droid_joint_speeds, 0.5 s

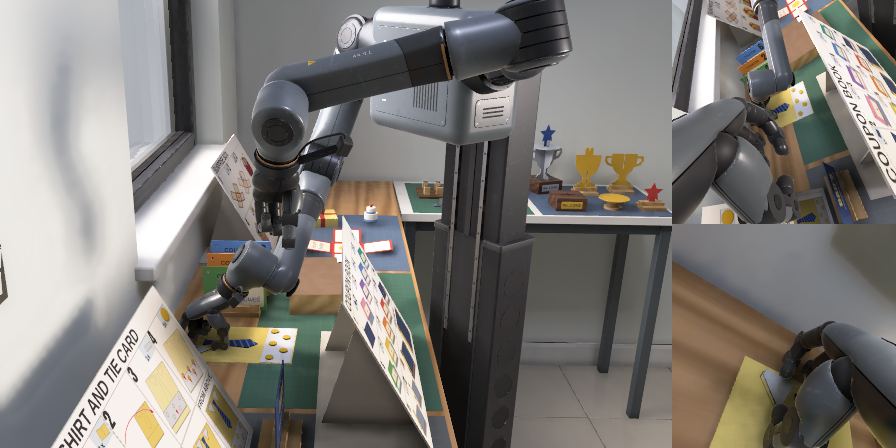R joints 16 10 -47 63 -20 -72 105, 528 -142 1, 0 0 -100, 67 -74 0, 17, tips 18 22 108, 26 66 109, 6 45 65, -13 42 58. L joints 85 69 -90 99 124 -67 -76, 541 205 333, 7 19 -98, 37 91 21, 10, tips 17 -28 107, 26 -65 109, 6 -44 74, -13 -40 67. Torso joints 829. Base. Camera 1070 1074 717, -55 -77 -32, -82 58 1

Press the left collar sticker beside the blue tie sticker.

[0.00, 0.00, 0.01, 0.02, 0.00, -0.02, -0.01, 0.99, 0.000, 0.000, 0.000, 0.000, 0.000, 0.000, 0.000, 0.000, 0.000, 0.000, 0.000, 0.000, 0.00, 0.00, 0.00, 0.00, 0.00, 0.00, 0.00, 0.89, 0.000, 0.000, 0.000, 0.000, 0.000, 0.000, 0.000, 0.000, 0.000, 0.000, 0.000, 0.000, 0.000, 0.000, 0.000, 0.000]
